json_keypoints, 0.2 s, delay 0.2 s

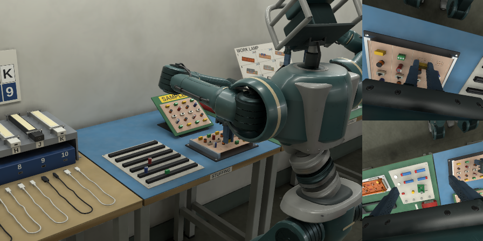R 311 -332 309, 0 0 -100, 0 100 0, 110. L 370 -40 53, 0 1 -100, 0 100 1, 17. Base. Camera -688 1099 732, 71 -60 -37, -64 -77 3
{"right": {"points": [311.2, -331.9, 429.3, 311.2, -397.0, 309.3, 311.3, -267.0, 309.3]}, "left": {"points": [369.7, -41.0, 173.3, 370.1, -21.2, 53.5, 370.2, -58.6, 53.1]}, "base": [0.0, 0.0, 0.000]}

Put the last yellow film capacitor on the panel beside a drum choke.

{"right": {"points": [311.2, -331.9, 429.3, 311.2, -396.9, 309.3, 311.2, -266.9, 309.3]}, "left": {"points": [367.9, -43.4, 163.9, 368.3, -25.2, 44.0, 368.4, -60.4, 43.8]}, "base": [-0.1, 0.1, 0.000]}
